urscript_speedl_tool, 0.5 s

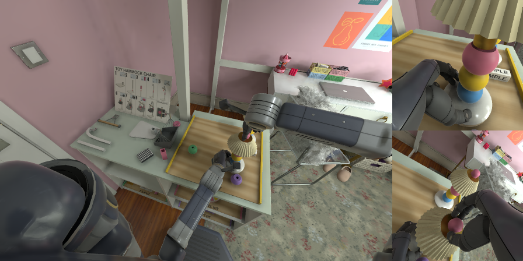R 201 421 352, 0 100 0, 50 0 86, 29, tips 15 26 124, 24 68 125, 7 71 126, -10 40 60, -22 39 54. L 182 634 345, 66 73 20, 20 8 -98, 58, tips 15 -10 124, 23 -83 126, 6 -83 125, -10 -40 66, -21 -39 59. Base. Camera 679, 1 75 66, 100 -1 0

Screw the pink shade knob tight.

speedl(in_tool([-0.001, -0.001, -0.001, -0.01, 0.01, -1.01]), a=5) # right
rq_move(236) # right
set_thumb([0.002, 0.049, -0.011]) # right
set_index([-0.002, -0.019, -0.004]) # right
set_middle([-0.002, -0.031, -0.009]) # right
set_ring([0.000, 0.000, 0.004]) # right
set_little([0.002, 0.000, 0.003]) # right
speedl(in_tool([0.001, 0.001, 0.000, 0.00, 0.00, 0.00]), a=5) # left
rq_move(88) # left
set_thumb([-0.001, -0.002, -0.002]) # left
set_index([0.000, 0.000, 0.000]) # left
set_middle([0.000, 0.000, 0.000]) # left
set_ring([0.000, 0.000, 0.000]) # left
set_little([0.000, 0.000, 0.000]) # left
set_base([0.000, 0.000, 0.000])
